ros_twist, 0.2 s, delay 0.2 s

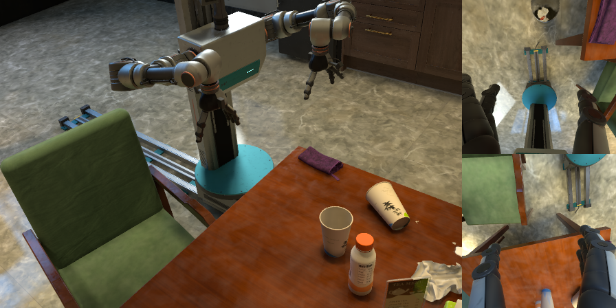R 516 -428 214, 0 0 -100, 0 100 0, 126, tips 0 -75 145, 23 74 147, 0 74 147, -23 74 147. L 557 47 171, 0 0 -100, 0 -100 0, 126, tips 0 76 145, 23 -103 129, 0 -74 147, -23 -103 129. Base. Camera 1557 -1139 1050, -65 47 -60, 65 75 -11

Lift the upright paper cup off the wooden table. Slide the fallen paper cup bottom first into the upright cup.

right_twist: {linear: {x: 0.000, y: 0.000, z: 0.000}, angular: {x: 0.00, y: 0.00, z: 0.00}}
right_gripper: {position: 0.126}
right_thumb: {thumb_x: 0.000, thumb_y: 0.000, thumb_z: 0.000}
right_index: {index_x: 0.000, index_y: 0.000, index_z: 0.000}
right_middle: {middle_x: 0.000, middle_y: 0.000, middle_z: 0.000}
right_ring: {ring_x: 0.000, ring_y: 0.000, ring_z: 0.000}
left_twist: {linear: {x: 0.000, y: 0.000, z: 0.000}, angular: {x: 0.00, y: 0.00, z: 0.00}}
left_gripper: {position: 0.126}
left_thumb: {thumb_x: 0.000, thumb_y: 0.000, thumb_z: 0.000}
left_index: {index_x: 0.000, index_y: 0.000, index_z: 0.000}
left_middle: {middle_x: 0.000, middle_y: 0.000, middle_z: 0.000}
left_ring: {ring_x: 0.000, ring_y: 0.000, ring_z: 0.000}
cmd_vel: {linear: {x: 0.308, y: 0.058}, angular: {z: -0.21}}
